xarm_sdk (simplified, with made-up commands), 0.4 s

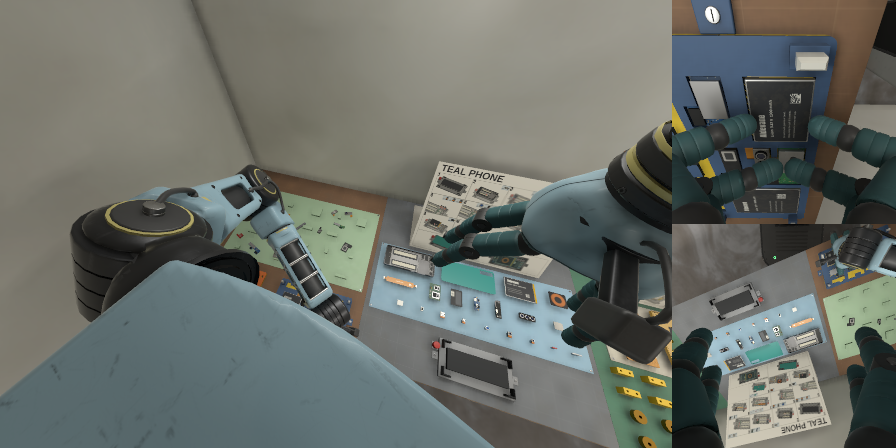R 280 -55 488, 0 0 -100, 0 100 0, 112, tips 19 -66 131, 19 66 131, -19 66 131, -19 -66 131. L 164 144 3, -5 16 -99, -94 -34 -1, 34, tips 19 24 109, 19 -27 111, -19 -8 108, -19 8 108. Base. Camera 109 42 717, 43 33 -84, 60 -80 0
right.set_servo_cartesian([280.0, -55.4, 487.8, -180.0, -0.1, -180.0])
right.set_gripper_position(850)
right.move_thumb(18.6, -65.8, 131.2)
right.move_index(18.6, 65.7, 131.2)
right.move_middle(-18.6, 65.7, 131.2)
right.move_ring(-18.6, -65.7, 131.2)
left.set_servo_cartesian([164.3, 143.7, 3.4, -179.6, 9.4, -70.1])
left.set_gripper_position(261)
left.move_thumb(18.6, 23.8, 109.4)
left.move_index(18.6, -26.6, 111.0)
left.move_middle(-18.6, -8.2, 107.9)
left.move_ring(-18.6, 8.3, 108.0)
base.move(0.0, 0.0, 0.0)

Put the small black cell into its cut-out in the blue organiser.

right.set_servo_cartesian([279.2, -55.8, 488.0, -180.0, -0.1, -180.0])
left.set_servo_cartesian([164.3, 143.3, 4.2, -179.6, 9.5, -70.1])
left.set_gripper_position(423)
left.move_thumb(18.5, 27.9, 112.4)
left.move_index(18.6, -45.5, 123.1)
left.move_middle(-18.6, -27.2, 111.9)
left.move_ring(-18.6, 27.3, 112.0)
base.move(-0.2, 0.1, 0.0)
